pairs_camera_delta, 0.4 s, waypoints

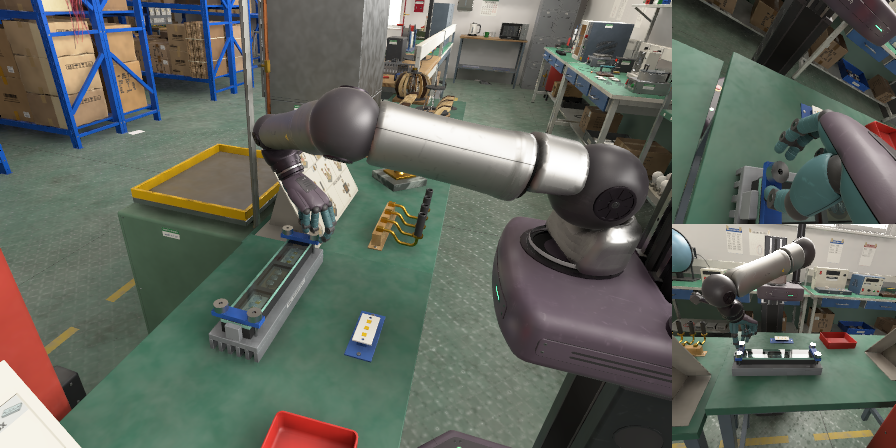R -48 18 904, -4 86 50, 77 34 -53, 38, tips 15 20 125, 24 73 125, 6 74 126, -10 41 66, -22 39 59. Base. Camera 1376, 4 -87 -49

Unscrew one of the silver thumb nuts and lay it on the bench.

position x=+0 y=-3 z=-1 rotation rx=-3.0 ry=+49.0 rz=+28.6 grip=+1 thumb thumb_x=+0 thumb_y=+0 thumb_z=+0 index index_x=+0 index_y=+0 index_z=+0 middle middle_x=+0 middle_y=+0 middle_z=+0 ring ring_x=+0 ring_y=+0 ring_z=-1 little little_x=+0 little_y=+0 little_z=+0 | base forward=+0 left=+0 turn_left=+0.0
